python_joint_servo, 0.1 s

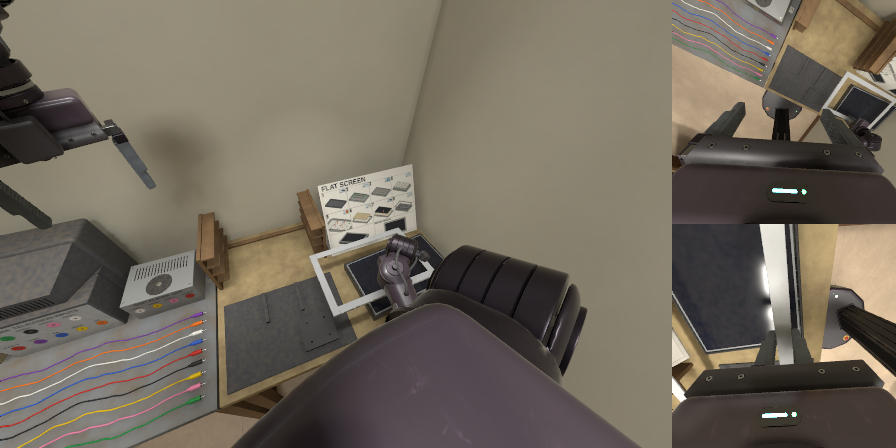R joints -23 -6 30 120 39 -101 -138, 246 -409 106, -2 3 -100, -94 35 3, 22. L joints 148 -6 -134 67 -78 71 146, 512 24 579, 0 0 -100, 0 -100 0, 110. Torso joints 896. Base. Head -43 47. Camera 113 -56 781, 50 -46 -73, -68 -73 0
right.servo_j([-0.394, -0.099, 0.520, 2.086, 0.687, -1.769, -2.413])
right.gripper.move(0.022)
left.servo_j([2.580, -0.100, -2.341, 1.172, -1.355, 1.232, 2.548])
left.gripper.move(0.110)
torso.move(0.896)
base.move(0.000, 0.000, 0.000)
head.move(-0.748, 0.821)

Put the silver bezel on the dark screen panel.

right.servo_j([-0.320, -0.105, 0.711, 2.011, 0.689, -1.786, -2.623])
right.gripper.move(0.000)
left.servo_j([2.581, -0.102, -2.344, 1.171, -1.355, 1.235, 2.547])
head.move(-0.746, 0.821)
